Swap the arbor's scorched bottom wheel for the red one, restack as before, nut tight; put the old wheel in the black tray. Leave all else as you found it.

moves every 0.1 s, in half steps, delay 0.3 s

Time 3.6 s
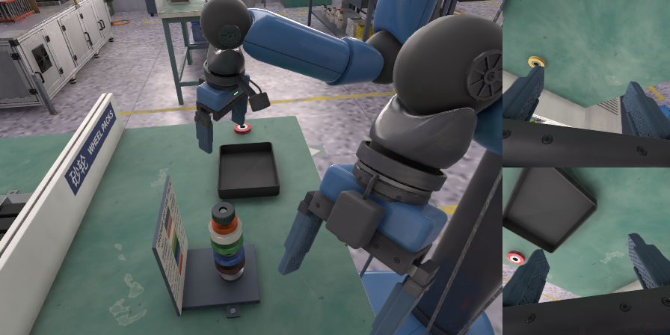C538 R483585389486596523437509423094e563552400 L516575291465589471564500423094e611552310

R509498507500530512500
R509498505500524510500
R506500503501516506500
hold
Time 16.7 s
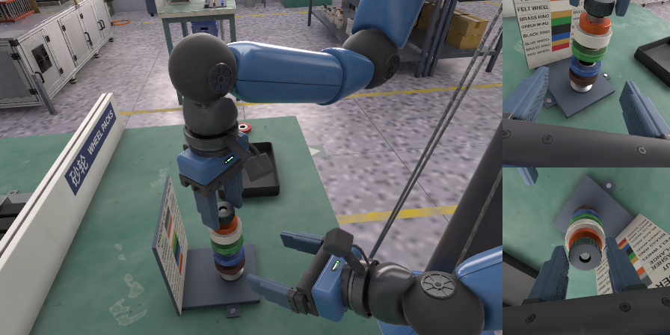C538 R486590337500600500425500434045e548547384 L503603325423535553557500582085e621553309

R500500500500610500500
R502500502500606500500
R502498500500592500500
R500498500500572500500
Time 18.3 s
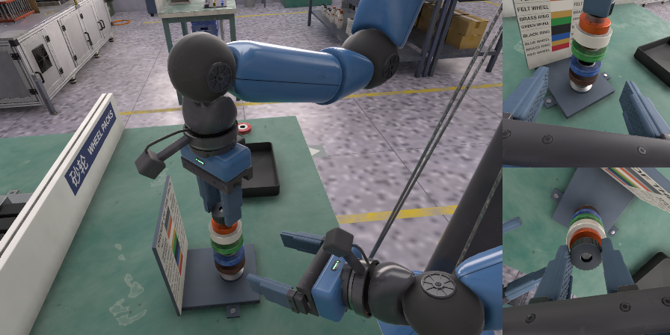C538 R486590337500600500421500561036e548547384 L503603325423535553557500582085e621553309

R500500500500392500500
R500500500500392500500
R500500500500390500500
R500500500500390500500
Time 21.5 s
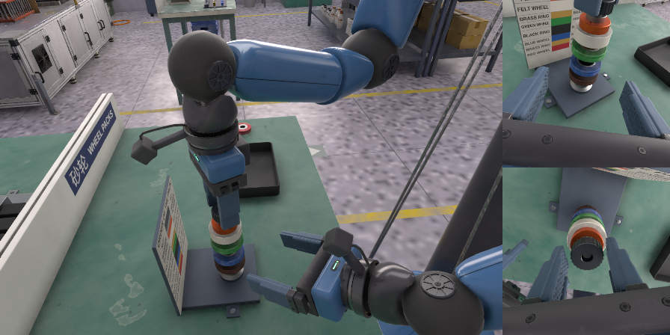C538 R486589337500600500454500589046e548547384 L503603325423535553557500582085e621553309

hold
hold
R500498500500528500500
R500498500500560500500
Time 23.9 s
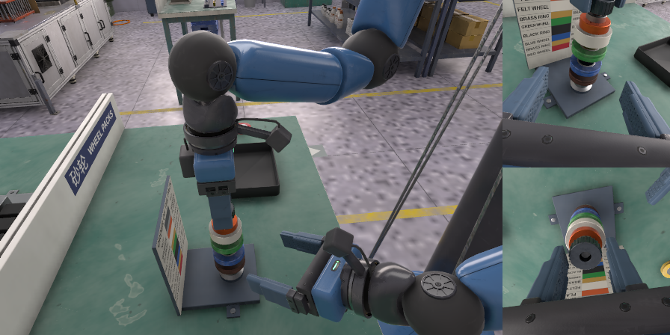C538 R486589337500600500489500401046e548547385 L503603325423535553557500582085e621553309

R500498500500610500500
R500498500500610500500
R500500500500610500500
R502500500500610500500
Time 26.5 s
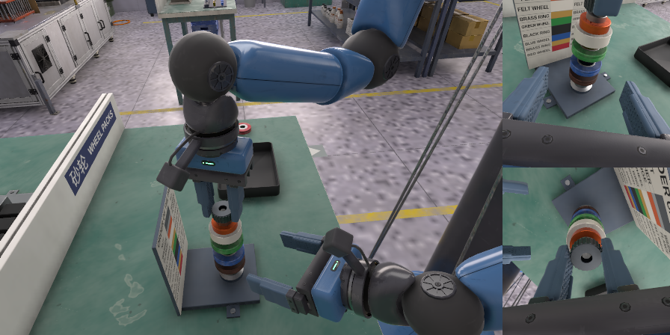C538 R486589337500600500400500504036e548548385 L503603325423535553557500582085e621553309

R500498500500390500500
R500498500500390500500
R498498500500390500500
R498498500500392500500
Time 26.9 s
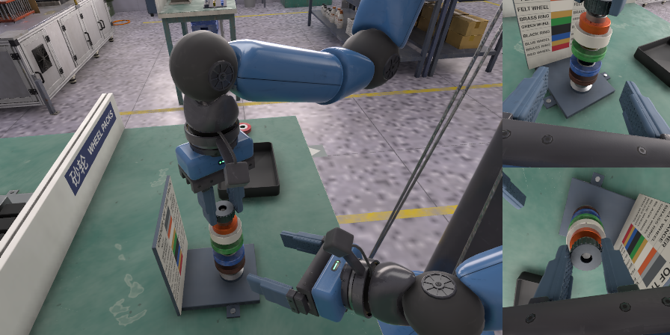C538 R486589337500600500430500429036e549548385 L503603325423535553557500582085e621553309

R498498500500392500500
R498498500500390500500
R498498498500390500500
R498498498500390500500
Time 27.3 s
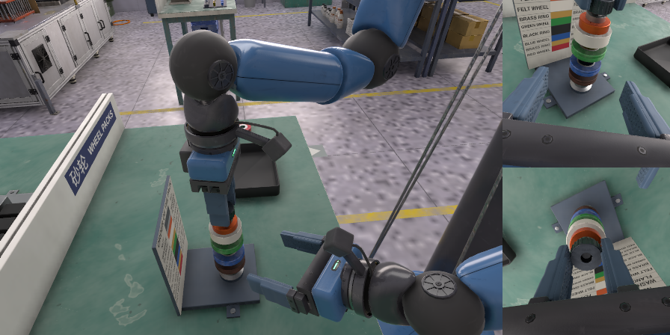C538 R486589337500600500505500400036e548548385 L503603325423534553557500582085e621553309

R498498498500390500500
R498498498500390502500
R498498498500390502500
R498498498500390500500
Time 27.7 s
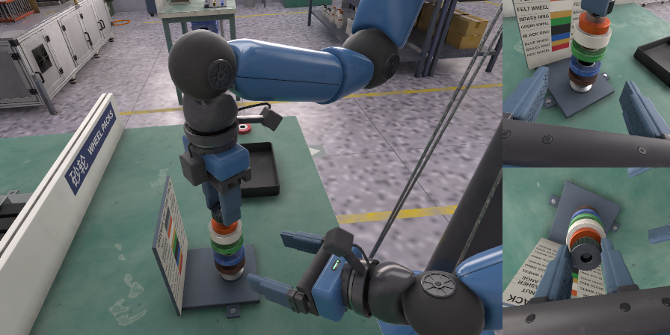C538 R486589337500600500577499437036e548547385 L503603325423535553557500582085e621553309

R500498498500390500500
R501498496500390502500
R501498496500390500500
R501498496500390500500
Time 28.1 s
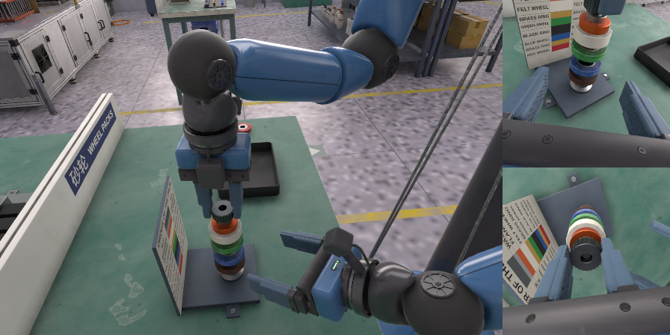C538 R486589338500600500599500515036e548547384 L503603325423535553557500582085e621553309

R500498498500390500500
R500498498500390500500
R502498498500390500500
R502498498498392500500
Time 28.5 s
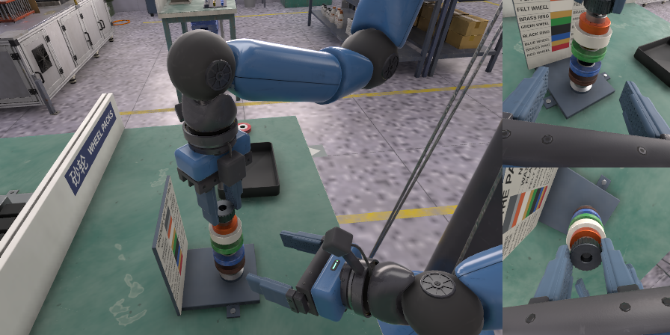C538 R486589337500600500556500583036e548547384 L503603325423535553557500582085e621553309

R502498498500408500500
R502498498500428500510
R502498498500460500500
R502498498500486500500
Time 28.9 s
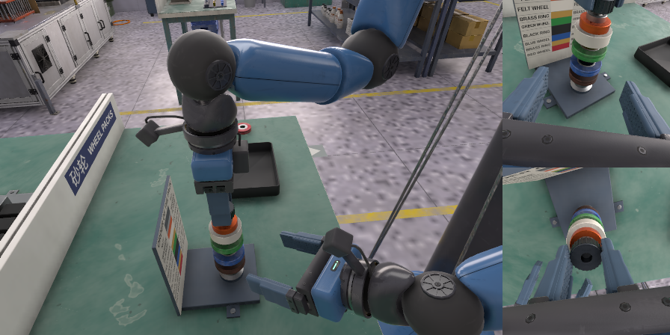C538 R486589337500600500478500598036e548547384 L503603325423535553557500582085e621553309

hold
hold
R500500500
hold
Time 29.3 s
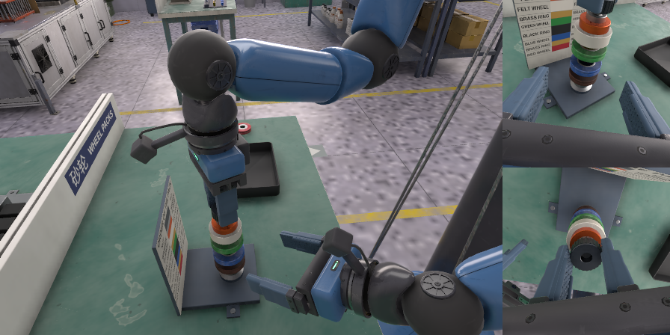C538 R486589337500600500454500589045e548547384 L503603325423535553557500582085e621553309

R500500502
hold
hold
hold
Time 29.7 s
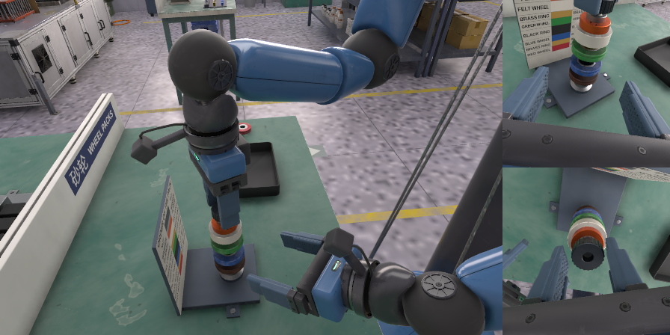C538 R486589337500600500454500589046e548547384 L503603325423535553557500582085e621553309

R500500500500530500500
R500500500500560500500
R500500500500584500500
R500500500500600500500
R500498500500608500500
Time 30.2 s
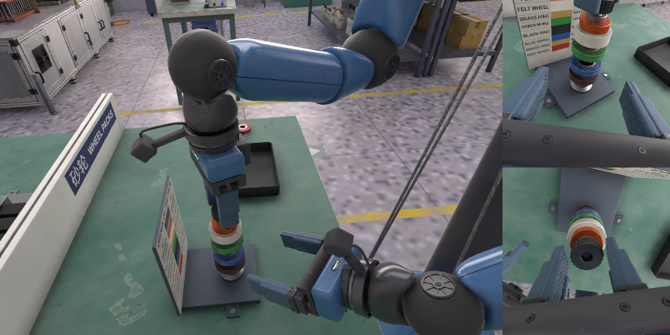C538 R486589337500600500468500595046e548547384 L503603325423534553557500582085e621553309

R500498500500610500500
R500500500500610500500
R502500500500610500500
R502498500500610500500
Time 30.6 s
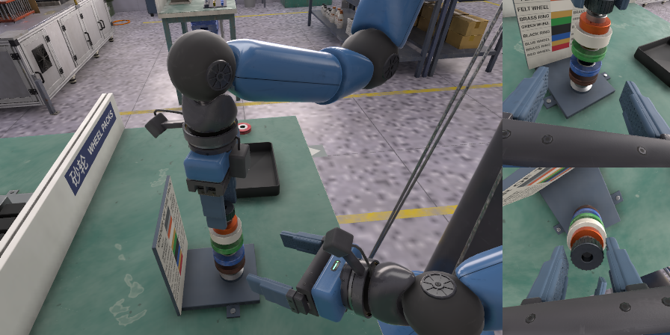C538 R486589337500600500542500591046e548547384 L503603325423535553557500582085e621553309

R500500500500610500500
R500500500500610500500
R500500500500610500500
R500500500500608500500
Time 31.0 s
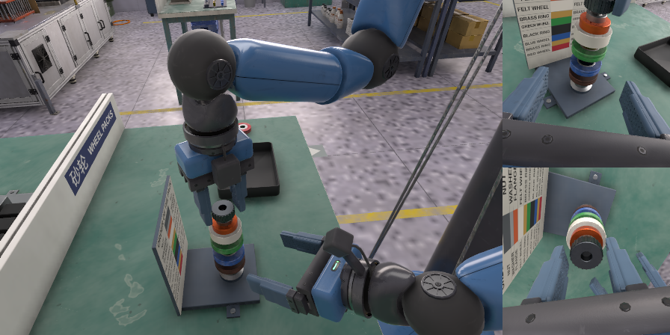C538 R486589337500600500596500530046e548547384 L503603325423535553557500582085e621553309

R500500500500610500500
R500498500500610500500
R502498500500610500500
R502500500500610500500
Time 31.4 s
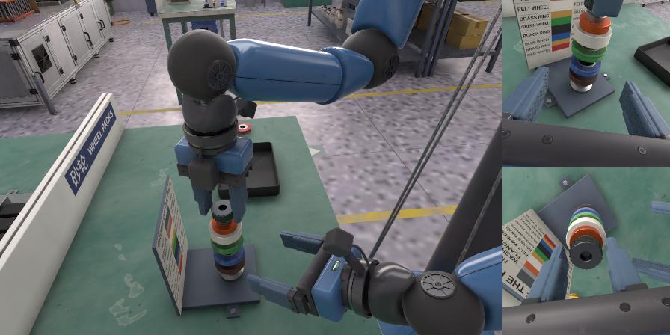C538 R486589337500600500586500449046e548547384 L503603325423535553557500582085e621553309

R500500500500610500500 L498500502500500500497
R500500500500610500500 L491506507500500500497
R500500500500608500500 L482514513
R500500500500608500500 L468522522
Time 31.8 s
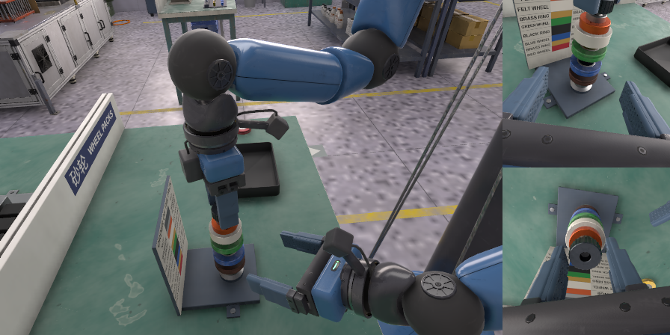C538 R486589337500600500520500402046e548547384 L503603325423535553557500582085e621553309

R500498500500610500500 L457528530500500500493
R500498502500610500500 L455530532
R500500502500610500500 L457526530500500500497
R500500500500610500500 L462520527
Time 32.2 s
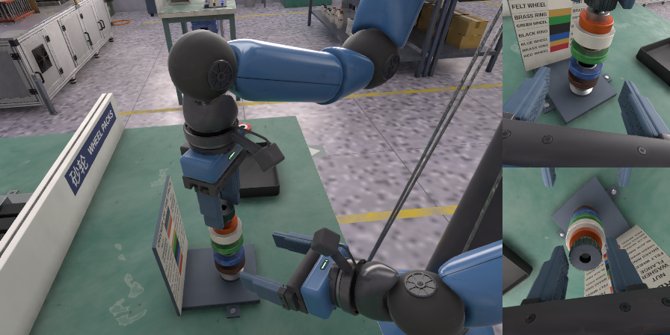C538 R486589337500600500441500419046e548547384 L498607329423534553557500582076e613552308

R500500500500610500500 L468512523
R500500500500610502500 L477506519
R502498500500606502500 L484504514
R502498500500592500500 L489502508
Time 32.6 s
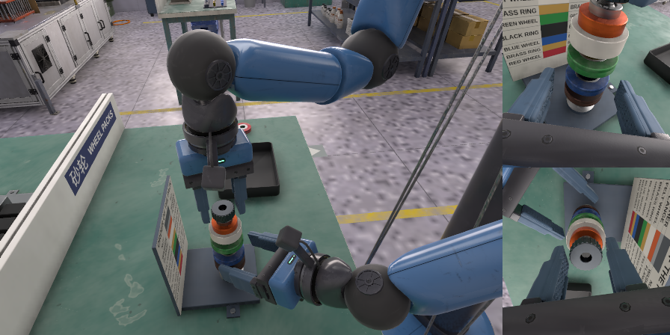C538 R486589337500600500401500490046e548547384 L488612335423534554557500582072e600549308

R500500500500570500500 L496500501500500500497
R500500500500540500500
L500500500500500500497
L500500500500500500497
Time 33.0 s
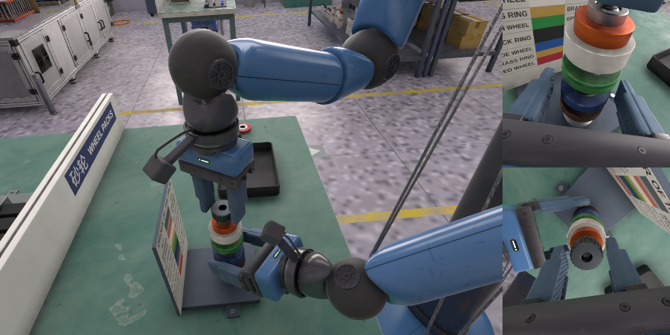C538 R486589337500600500419500559046e548547384 L485613338423534554557500582072e596548309

R500500500500500500460 L500498500500500500460
R500500500500500500460 L500498500500500500460
R500498500500500500460 L500500500500500500460
L500500500500500500490
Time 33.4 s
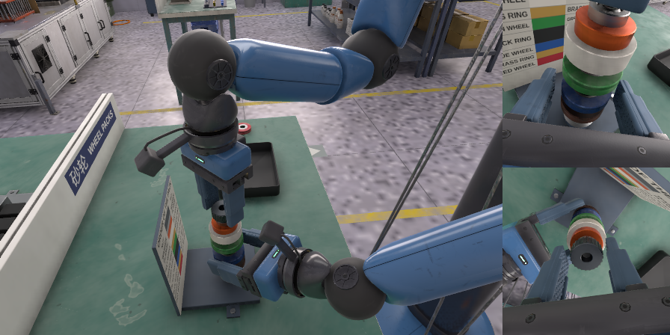C538 R486589337500600500427500568046e548547384 L485613338423534554557500582062e596548309

R500500500500500500464 L500500500500500500490
L500500500500500500490
R500500500500494500500
R500500500500470500500
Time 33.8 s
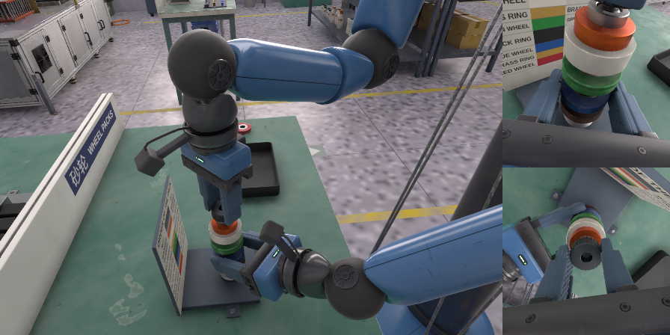C538 R486589337500600500427500568035e548547384 L485613338423534554557500582054e596548309

R500498500500444500500
R500498500500418500500
R500498500500400500500
R500498500500392500500
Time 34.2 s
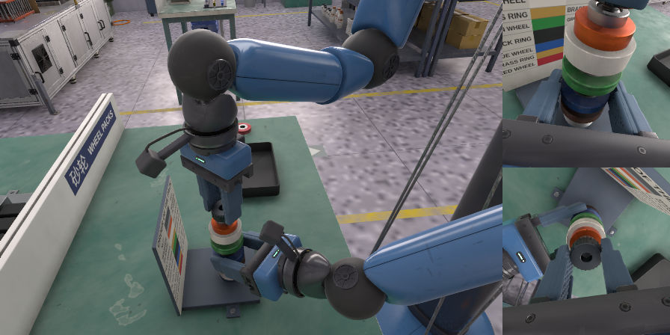C538 R486589337500600500417500556035e548547384 L485613338423534554557500582054e596548309

R500498500500390500500
R500498500500390500500
R500496500500390500500
R500496500500390500500
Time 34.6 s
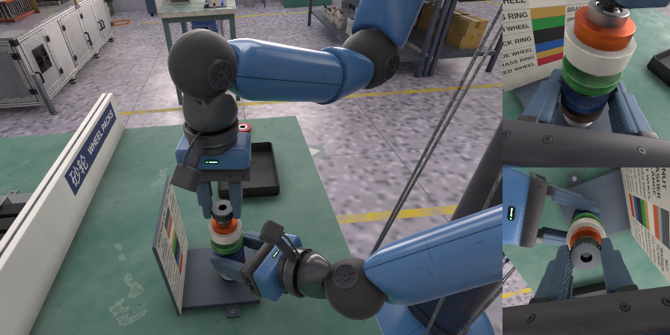C538 R486589337500600500401500484035e548547384 L485613338423534554557500582054e596548309

R500496500500390500500
R500496500500390500500
R500496500500390500500
R498496498500390500500
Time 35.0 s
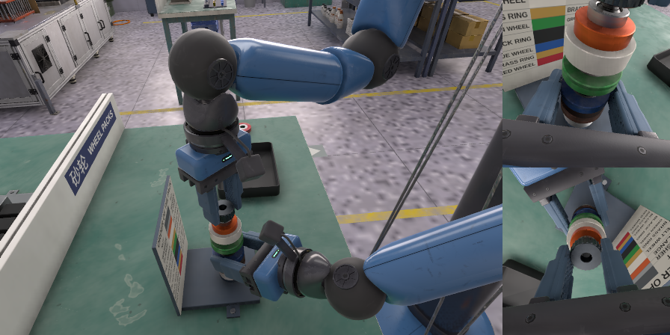C538 R486589337500600500446500416035e548548385 L485613338423534554557500582054e596548309

R498494498500390500500
R498494498500390500500
R498494498500392500500
R498494498500392500500
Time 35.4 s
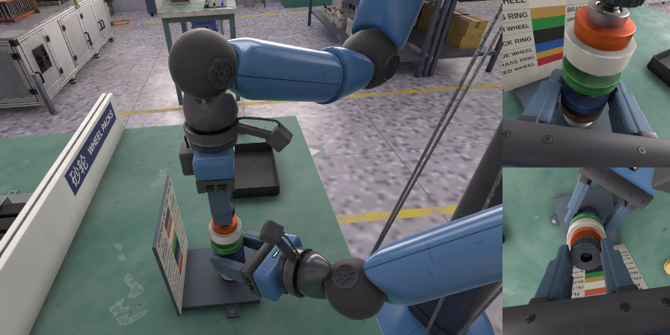C538 R486589337500600500526500403035e548547385 L485613338423534554557500582054e596548309

R500494498500390500500
R500492498500388500500
R500492498500390500500
R500492498500390500500
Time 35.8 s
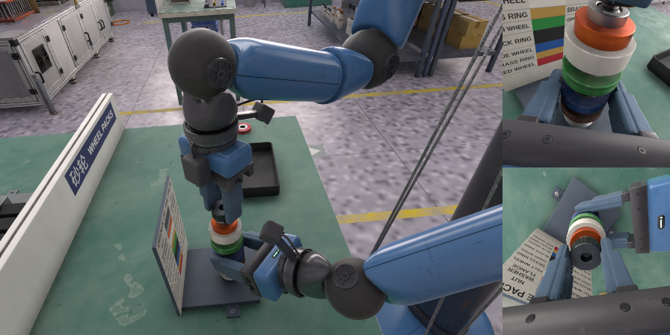C538 R486589337500600500589500454035e548547384 L485613338423534554557500582054e596548309

R500492498500390500500
R500492498500390500500
R500492498500390500500
R500490498500390500500
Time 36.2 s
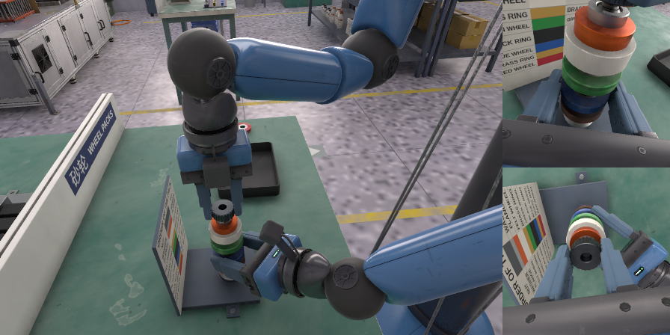C538 R486589337500600500594500535035e548547384 L485613338423534554557500582054e596548309

R500490498500390500500
R500496498500390500500
R500500500500394500500
R500500500500408500500
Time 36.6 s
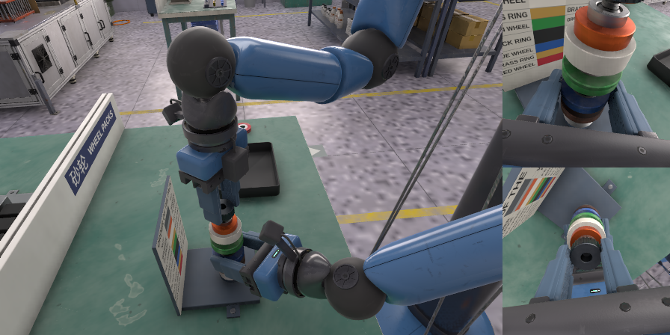C538 R486587337500600500537500593035e548547384 L485613338423534554557500582054e596548309

R502500500500430500500
R500500500500460500500
R500500500
hold
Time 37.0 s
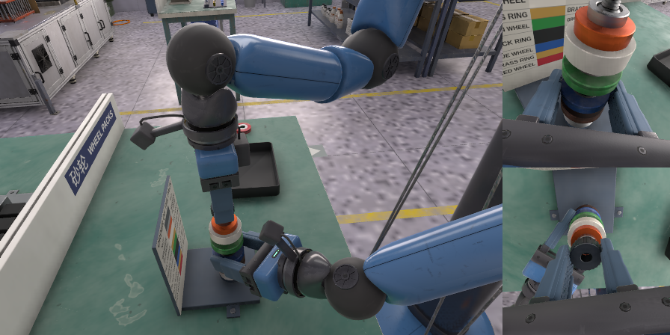C538 R486587337500600500465500594035e548547384 L485613338423534554557500582054e596548309

hold
R502488500
R505480505498504500500
R516486515500514500500
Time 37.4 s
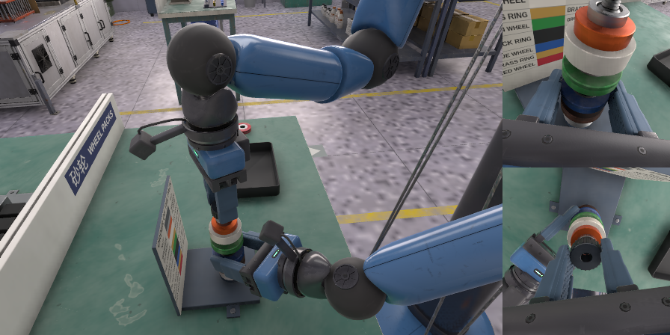C538 R486587337500600500454499589035e548547384 L485613338423534554557500582054e596548309

R528496527500524500500
R537504534500530500500
R541508539500534498500
R543514539500534498500
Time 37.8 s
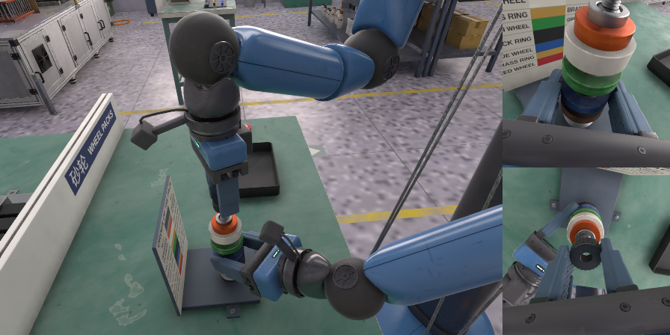C538 R488585339500600500461500592035e551549387 L485613338423534554557500582054e596548309

R541518539500534500500
R541524537500536500500
R541530537500536500500 L500498500
R539536536500534500500 L500492500
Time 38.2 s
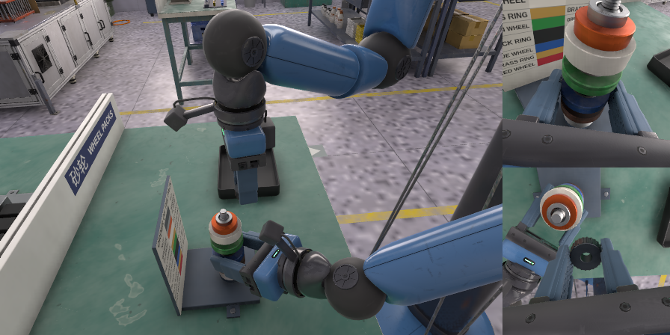C538 R497587348500600500485500599035e560552394 L485613338423534554557500582054e596548309

R539540536502534500500 L500482500
R539542536502536500500 L500462500
R539546534500536500500 L500448500
R539546534500534500500 L500436500
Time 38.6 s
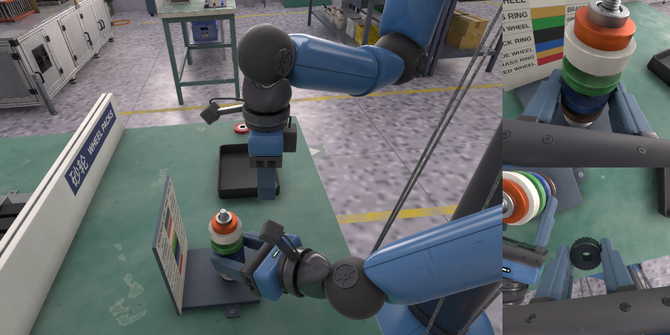C538 R506595356500600500513500599035e571553402 L485612338423535554557500582054e598548309

R541546537500534500500 L500428500
R539546536500536500500 L500428500
R539548534500536500500 L500430500
R537556534500534500500 L500432500
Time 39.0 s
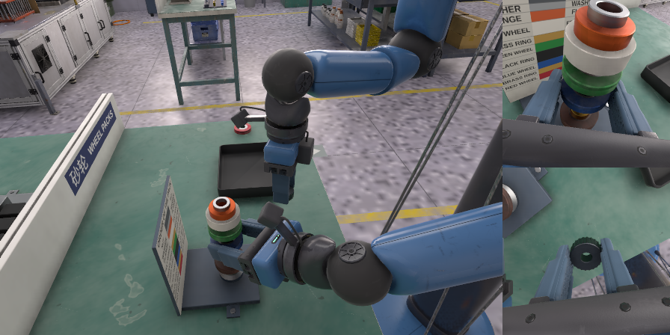C538 R514605364500600500539500592035e582553409 L485601338423535554557500582054e605550309

R536562532500530500500 L502438498
R525566522500522500500 L508452489
R512566512500512500500 L513468478
R504548503 L522484463
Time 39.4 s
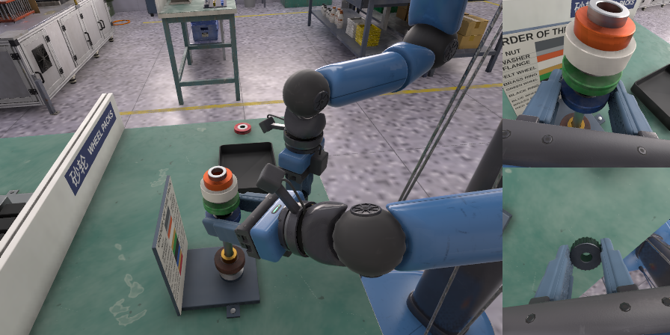C538 R523617371500600500562500579035e591551414 L485586338423535553557500582054e609551309

R500528500 L528494450
R500514500 L535498441
R502506500500500500521 L538498435
L540498435
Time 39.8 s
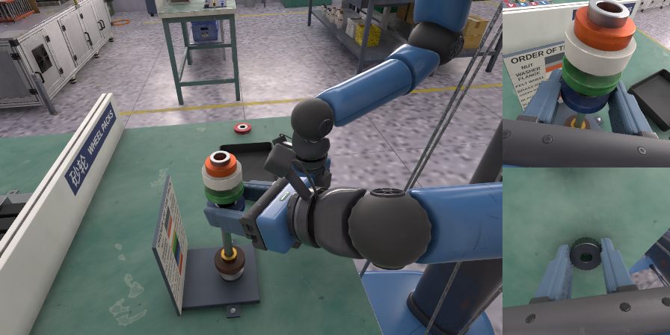C538 R525630374500600500568500573035e591551414 L489581332423535554557500582054e614552308

R502502500 L536498437
L531500444
L525500453
L519498468
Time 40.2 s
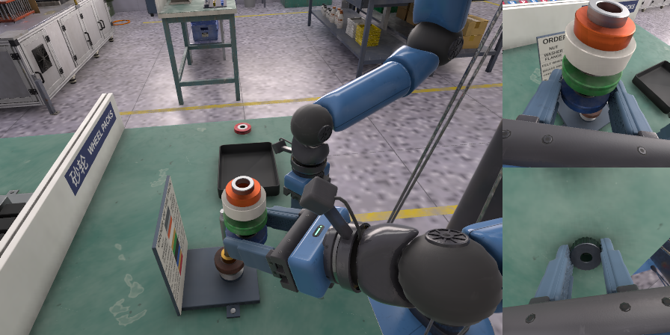C538 R525631374500600500568500573046e590551414 L497580317423534554557500582054e619553308

L513498480
hold
hold
hold
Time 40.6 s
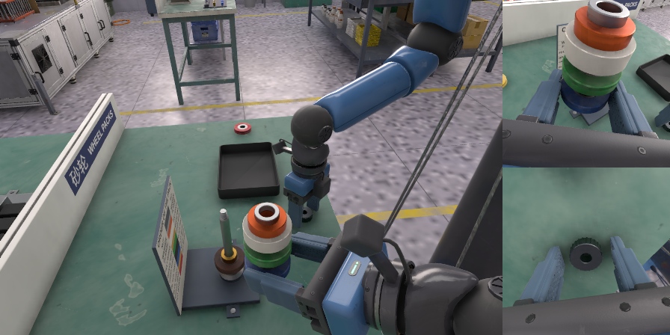C538 R525631374500600500568500573056e590551414 L502581308423534554557500582054e621553308

hold
R500500500500510500500
R500500500500526500500
R500498500500560502500
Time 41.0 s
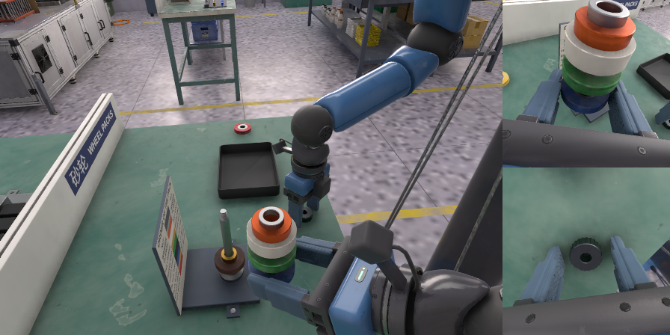C538 R525631374500600500568500573056e590551414 L503581308423534554557500582054e621553308

R500498500500594502500
R502500500500608500500
R502500500500610498500
R500500500500608500500
